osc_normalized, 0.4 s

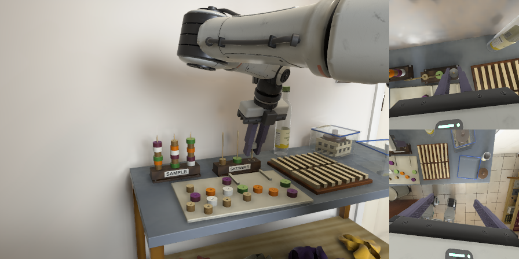R 420 -128 299, 0 0 -100, 0 -100 0, 128. L 616 199 59, 35 6 -93, 18 -98 1, 22. Base. Camera -153 477 343, 96 -13 -26, -14 -99 -1

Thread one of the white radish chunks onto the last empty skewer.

[0.000, 0.000, 0.000, 0.000, 0.000, 0.000, -1.00, 0.011, -0.012, 0.081, -0.004, -0.027, 0.000, 0.47, 0.000, 0.000, 0.000]
